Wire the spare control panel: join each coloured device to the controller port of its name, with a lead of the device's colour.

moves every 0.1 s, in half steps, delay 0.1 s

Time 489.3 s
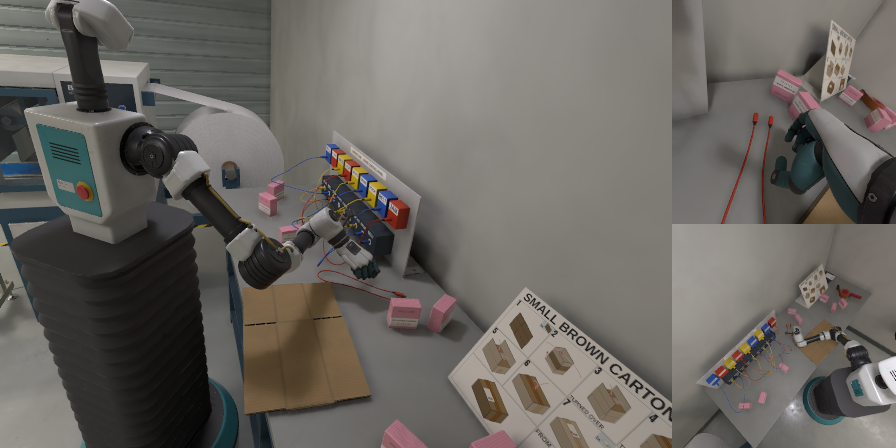C529 R543677489529595510573485434013t517527606i517567607m506543574r490540566l479539559e469629429

R612508481526552493500
R583522479523548493500
R553532481519540495500
R524540486514532495500
R507536488510524497500
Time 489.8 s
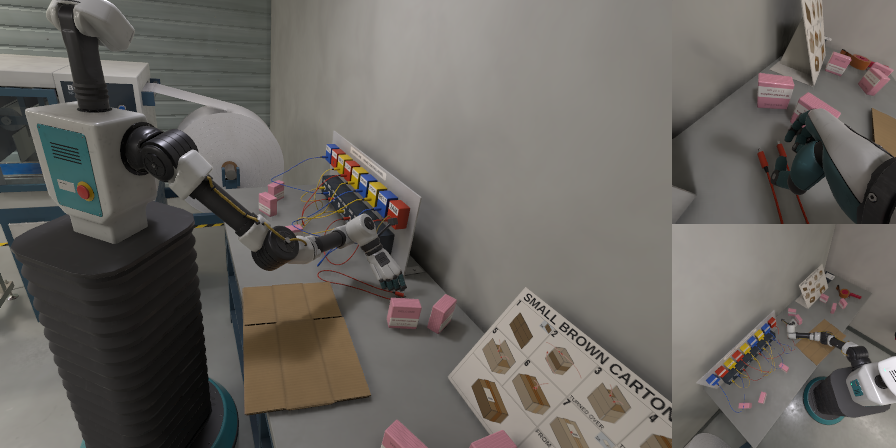C529 R566682485539591515540498408013t517527606i517567607m506543574r490540566l479539559e471632451

R498522493504514498500
R497506498
hold
hold
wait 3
R497494498
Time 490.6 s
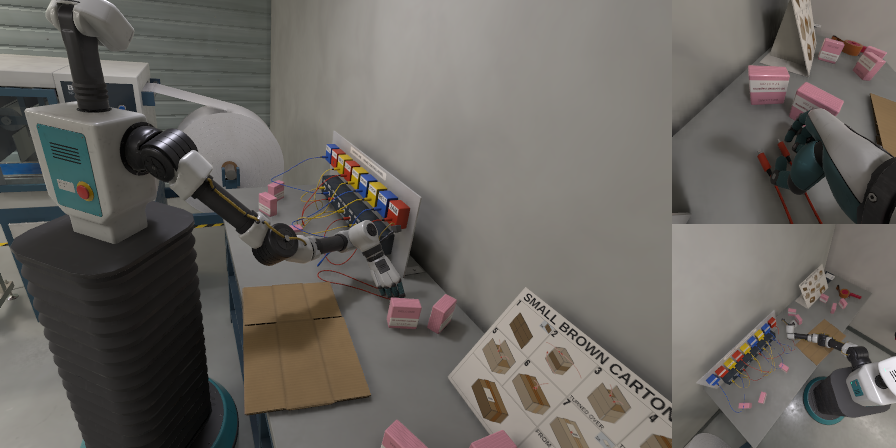C529 R566687483541590514532500405013t517527606i517567607m506543574r490540566l479539559e470633457

R497492498
R497492498501500498500
hold
hold
hold
